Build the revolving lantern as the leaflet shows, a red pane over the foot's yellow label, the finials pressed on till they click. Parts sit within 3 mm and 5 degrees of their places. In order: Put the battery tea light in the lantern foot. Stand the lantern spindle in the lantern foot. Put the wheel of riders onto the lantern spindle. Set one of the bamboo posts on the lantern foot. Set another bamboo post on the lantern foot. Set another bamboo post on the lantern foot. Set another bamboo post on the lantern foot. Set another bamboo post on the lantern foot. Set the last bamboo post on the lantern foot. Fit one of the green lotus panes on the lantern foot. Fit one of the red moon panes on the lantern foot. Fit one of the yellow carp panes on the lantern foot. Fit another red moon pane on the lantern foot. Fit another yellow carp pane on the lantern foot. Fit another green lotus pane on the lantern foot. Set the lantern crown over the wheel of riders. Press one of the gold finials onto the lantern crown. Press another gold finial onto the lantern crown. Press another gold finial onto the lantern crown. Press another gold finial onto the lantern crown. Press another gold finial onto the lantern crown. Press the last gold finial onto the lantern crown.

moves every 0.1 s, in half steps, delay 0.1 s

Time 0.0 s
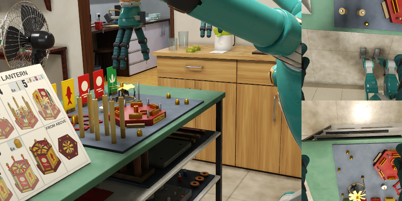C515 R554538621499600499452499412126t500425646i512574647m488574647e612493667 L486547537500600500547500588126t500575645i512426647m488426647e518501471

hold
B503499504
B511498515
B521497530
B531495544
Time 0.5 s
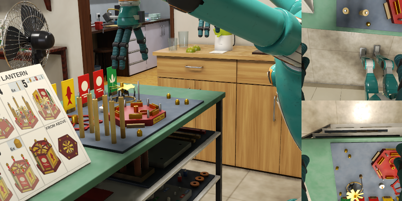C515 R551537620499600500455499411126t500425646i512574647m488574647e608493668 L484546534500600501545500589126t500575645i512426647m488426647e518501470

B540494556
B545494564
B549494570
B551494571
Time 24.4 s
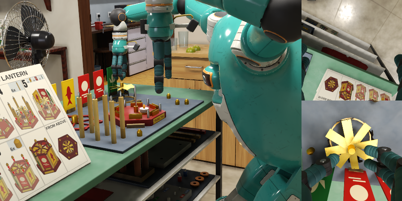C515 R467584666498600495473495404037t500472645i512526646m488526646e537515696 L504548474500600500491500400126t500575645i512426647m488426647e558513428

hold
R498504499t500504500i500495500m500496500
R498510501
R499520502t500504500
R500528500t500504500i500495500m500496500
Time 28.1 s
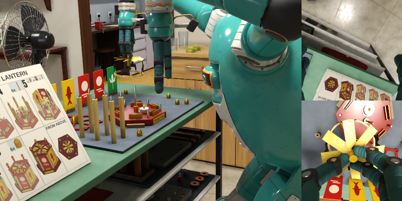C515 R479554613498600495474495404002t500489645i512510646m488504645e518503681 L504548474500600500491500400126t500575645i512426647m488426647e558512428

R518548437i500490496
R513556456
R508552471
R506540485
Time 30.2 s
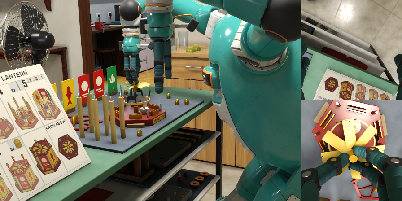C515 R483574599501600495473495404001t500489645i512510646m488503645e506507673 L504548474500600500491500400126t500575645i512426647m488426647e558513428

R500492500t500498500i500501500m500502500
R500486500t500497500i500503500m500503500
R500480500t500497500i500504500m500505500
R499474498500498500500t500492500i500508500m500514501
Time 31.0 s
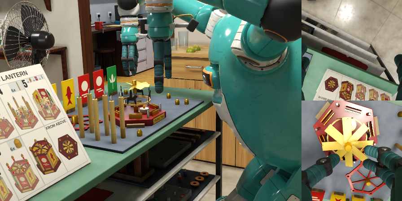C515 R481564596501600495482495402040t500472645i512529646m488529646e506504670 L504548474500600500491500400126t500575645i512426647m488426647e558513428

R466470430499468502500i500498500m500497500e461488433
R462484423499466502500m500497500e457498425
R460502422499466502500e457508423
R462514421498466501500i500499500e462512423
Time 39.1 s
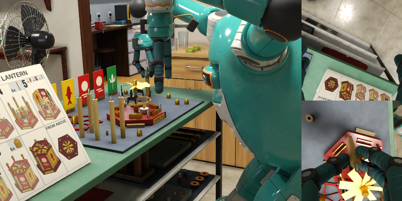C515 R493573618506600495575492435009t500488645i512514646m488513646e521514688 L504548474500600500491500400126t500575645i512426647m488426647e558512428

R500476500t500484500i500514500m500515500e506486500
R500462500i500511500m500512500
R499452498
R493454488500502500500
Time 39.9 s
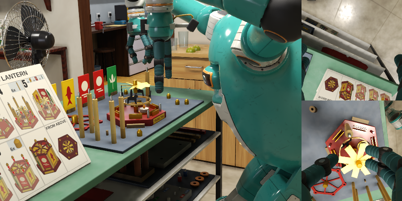C515 R488558610506600495572492431040t500471645i512528646m488528646e516509683 L504548474500600500491500400126t500575645i512426647m488426647e558513428

R438500420499512502500e434490425
R433512423499512502500
R432522426499512502500
R432526424499512502500
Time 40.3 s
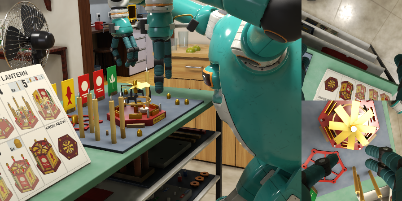C515 R474559593505600495566493425040t500471645i512528646m488528646e501507666 L504548474500600500491500400126t500575645i512426647m488426647e558513428

R434524425501512502500
R434522425501510502500e462506416
R435522428499510502500
R441522437499510502500
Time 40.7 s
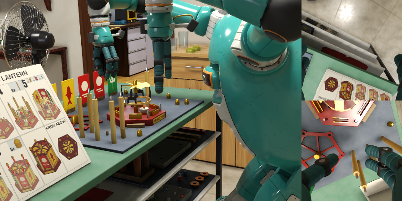C515 R459564576504600496559494420040t500471645i512528646m488528646e491510648 L504548474500600500491500400126t500575645i512426647m488426647e558513428

R448522450499508502500
R462516466499506502500
R476510481499504502500
R488504490
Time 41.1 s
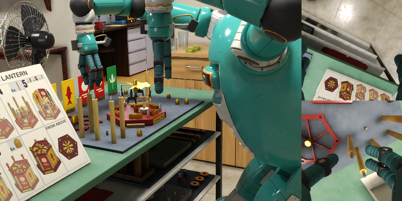C515 R449568567503600496555494416040t500471645i512528646m488528646e486513634 L504548474500600500491500400126t500575645i512426647m488426647e558513428

hold
hold
hold
R499504502t500504500i500496500m500496500
R498510501
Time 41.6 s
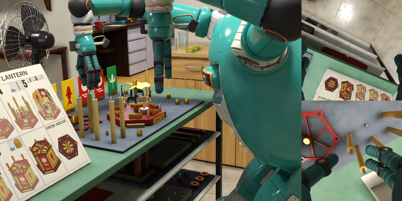C515 R448568566503600495554495416040t500471645i512528646m488528646e486514632 L504548474500600500491500400126t500575645i512426647m488426647e558513428

R498522501i500496500
R499532502t500504500i500496500m500496500
R499538502i500496500m500496500
R500540500t500504500i500496500
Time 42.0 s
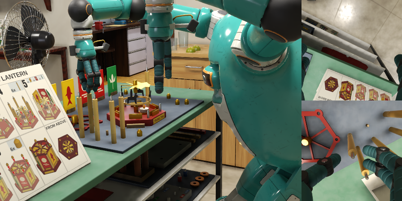C515 R448573566503600495554495416032t500475645i512524646m488524646e485516632 L504548474500600500491500400126t500575645i512426647m488426647e558513428

R501532498t500504500i500496500m500496500e498508499
R500520500i500496501m500496501
Rt500503501i500496501
Rt500503500i500495500m500496500
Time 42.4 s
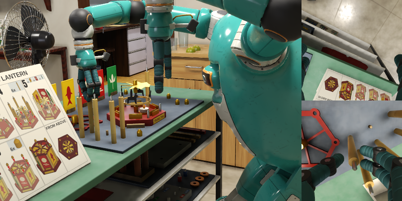C515 R448579566503600495554495416023t500480645i512519646m488520646e485518633 L504548474500600500491500400126t500575645i512426647m488426647e558512428

Rt500504501i500494500m500494500
R500500500t500505500i500494500m500494500
Ri500494500m500495500
Rt500505500i500494500m500494500
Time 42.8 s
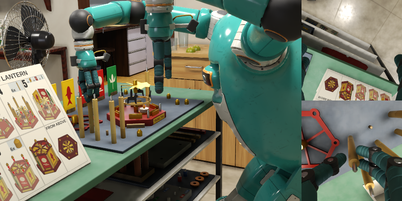C515 R448580566503600495554495416013t500484646i512513647m488514647e485519633 L504548474500600500491500400126t500575645i512426647m488426647e558512428

Rt500505500i500494500m500494500
Rt500500499i500498500m500494500
Rt500503498i500497498m500498498
Rt500507497i500494497m500496497
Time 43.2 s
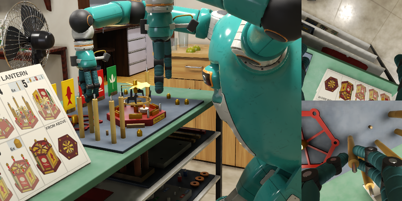C515 R448580566503600495554495416006t500487646i512509648m488510648e485519633 L504548474500600500491500400126t500575645i512426647m488426647e558512428

Rt500510496i500493497m500495497
R500498500t500508497i500495498m500496498
R500492500m500495498
R500484500t500506498
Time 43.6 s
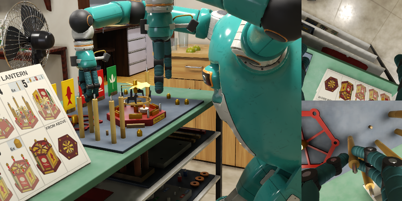C515 R448580566503600495554495416004t500488645i512508646m488510646e485519633 L504548474500600500491500400126t500575645i512426647m488426647e558512428

R500470500
R502460501
R512456501
R527458506t500507497m500494498
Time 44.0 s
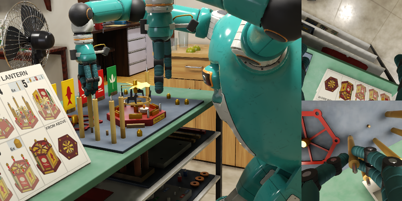C515 R448574566503600495554494416004t500488645i512508646m488510646e485516633 L504548474500600500491500400126t500575645i512426647m488426647e558512428

R552456508
R573456515e520464541
R588464519t500508497i500495498m500493497e522464546
R595474523t500509496i500494497e521478550
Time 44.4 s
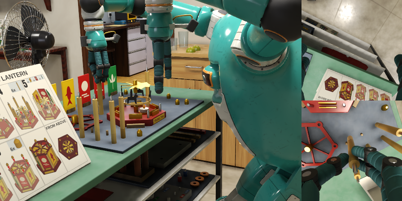C515 R459564568502600495554495416004t500488645i512508647m488510647e488510639 L504548474500600500491500400126t500575645i512426647m488426647e558513428

R595480525499500498500m500492497e523480550
R596488529e526480549
R594490535
R592496543
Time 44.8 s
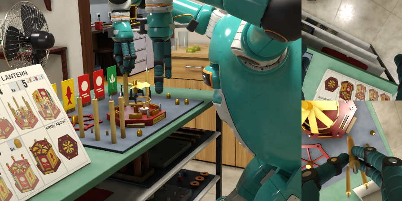C515 R480560574503600494554494416003t500489645i512507646m488510646e493504650 L504548474500600500491500400126t500575645i512426647m488426647e558513428

R585504553
R575512565499500498500
R557518570e548504574
R540522572
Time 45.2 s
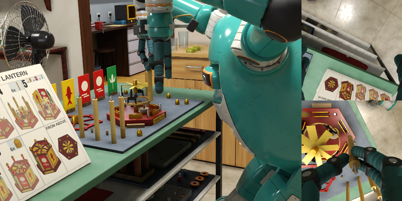C515 R498560585503600494554493416003t500489645i512507646m488510646e501504663 L504548474500600500491500400126t500575645i512426647m488426647e558513428

R521518556
R509514540
R504508524
R501504513
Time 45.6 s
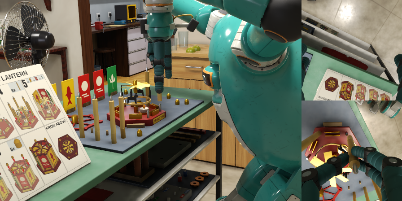C515 R504564598503600493554492416003t500489645i512507646m488510646e510506676 L504548474500600500491500400126t500575645i512426647m488426647e558513428

R498502506
hold
hold
hold
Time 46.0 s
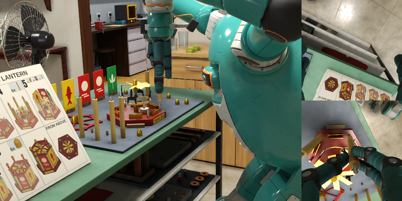C515 R504565599504600494554493416003t500489645i512507646m488510646e511506677 L504548474500600500491500400126t500575645i512426647m488426647e558513428

R501504498
R499508498
R498512499
R500516500
R502520501
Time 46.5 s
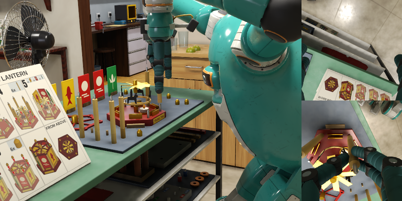C515 R504566599504600494554493416003t500489645i512507646m488510646e510507677 L504548474500600500491500400126t500575645i512426647m488426647e558513428

R502522501
R502524501i500495499
R502526501
R502520501
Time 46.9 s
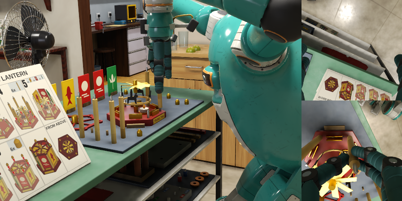C515 R504571599504600494554493416003t500489645i512507646m488510646e509509677 L504548474500600500491500400126t500575645i512426647m488426647e558513428

R500512500
R500506500
hold
hold
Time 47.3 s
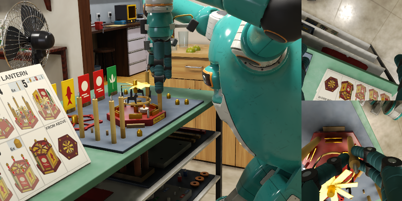C515 R505574599504600494554493416003t500489645i512507647m488510646e509511677 L504548474500600500491500400126t500575645i512426647m488426647e558513428

R500500500t500504499i500497499m500495499
Rt500499500i500499500m500499500
R500498500t500498500i500502500m500502500
R500498500t500498500i500503500m500503500
R500496500t500497500i500505500m500504500
R500492500t500492500i500513500m500508500
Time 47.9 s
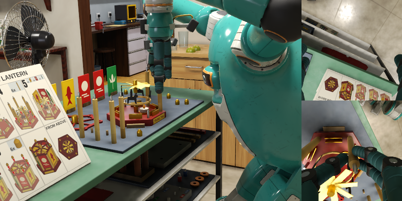C515 R505574599504600494554493416008t500486645i512509647m488512647e509511677 L504548474500600500491500400126t500575645i512426647m488426647e558513428

R500484500t500484500i500521499m500517499
R500476500t500488500i500516499m500514499e508484502
R500462500t500492500i500510500m500509500e510478501
R499452498i500503500e510476501
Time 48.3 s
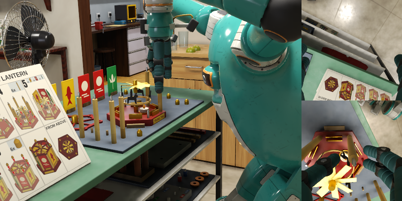C515 R505569599504600493554492416037t500473645i512527646m488526646e510509677 L504548474500600500491500400126t500575645i512426647m488426647e558513428

R493456488500498500500
R484466475500494500500
R473474451500492500500
R460480428500490500500
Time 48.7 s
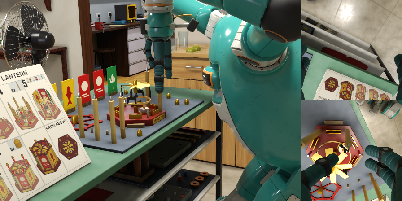C515 R502561595504600493557492418040t500471645i512528646m488528647e509505674 L504548474500600500491500400126t500575645i512426647m488426647e558513428

R453490416502486501500
R450504413502486501500e445498409
R448518412500486500500e451506409
R447526416499486502500e458514415
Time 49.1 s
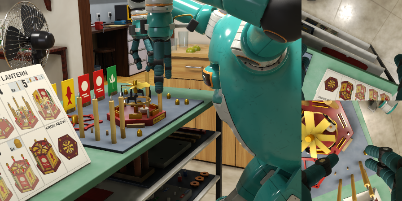C515 R492560577505600495564493424040t500471645i512528646m488528647e497504656 L504548474500600500491500400126t500575645i512426647m488426647e558513428

R447526416499486502500e463520412
R447522414499488502500e471516413
R452524426499488502500
R459522440499490502500
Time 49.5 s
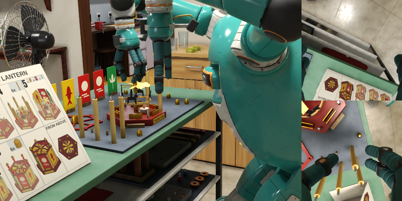C515 R480565558505600496572494431040t500471645i512528646m488528647e488507637 L504548474500600500491500400126t500575645i512426647m488426647e558513428

R470520460499494502500
R481512478499496502500
R492506491
R499502498
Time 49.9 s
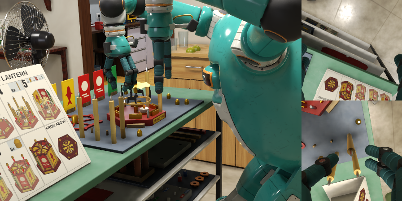C515 R474568551505600497575494434040t500471645i512528646m488528647e486510626 L504548474500600500491500400126t500575645i512426647m488426647e558512428

hold
hold
R498508501t500505500i500495500m500495500
R496518501
R496532501500498500500m500495500
